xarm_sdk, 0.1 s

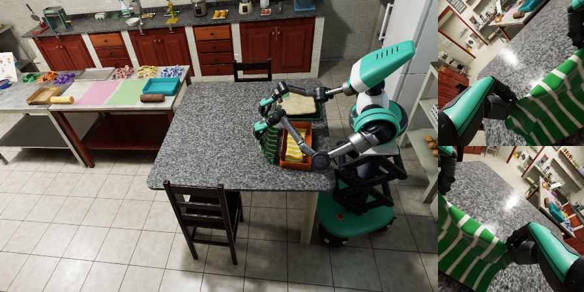R 629 -122 950, 4 1 -100, 99 10 4, 0, tips 15 53 120, 24 58 126, 4 57 126, -12 50 122, -27 53 109. L 633 92 951, 5 -1 -100, -99 11 -5, 0, tips 16 -48 121, 24 -55 126, 4 -54 125, -13 -48 122, -27 -50 109. Base. Camera 431 1391 2109, 26 -69 -68, -96 -23 -13
right.set_servo_cartesian([629.1, -122.4, 949.8, 177.7, -0.4, 95.6])
right.set_gripper_position(0)
right.move_thumb(15.1, 52.6, 119.6)
right.move_index(24.2, 57.8, 125.8)
right.move_middle(3.6, 56.5, 125.8)
right.move_ring(-12.3, 50.3, 121.8)
right.move_little(-27.5, 52.9, 109.3)
left.set_servo_cartesian([633.4, 92.2, 950.6, -177.0, 0.0, -96.1])
left.set_gripper_position(0)
left.move_thumb(16.3, -48.3, 121.0)
left.move_index(24.2, -55.0, 126.0)
left.move_middle(4.0, -53.5, 124.7)
left.move_ring(-12.5, -47.8, 121.9)
left.move_little(-27.4, -50.2, 109.4)
base.move(0.0, 0.0, 0.0)

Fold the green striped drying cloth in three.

right.set_servo_cartesian([644.7, -123.4, 935.3, 176.6, -0.4, 95.6])
right.move_thumb(20.3, 74.9, 104.8)
right.move_index(19.4, 35.6, 115.5)
right.move_middle(4.8, 44.3, 119.6)
right.move_ring(-12.3, 50.2, 121.7)
right.move_little(-27.5, 53.5, 109.3)
left.set_servo_cartesian([648.5, 92.0, 935.2, -175.6, -0.2, -96.1])
left.move_thumb(20.5, -74.5, 104.7)
left.move_index(18.8, -33.3, 115.6)
left.move_middle(5.1, -43.3, 119.5)
left.move_ring(-12.5, -47.8, 122.0)
left.move_little(-27.5, -51.0, 109.4)
base.move(0.0, -0.1, 0.0)
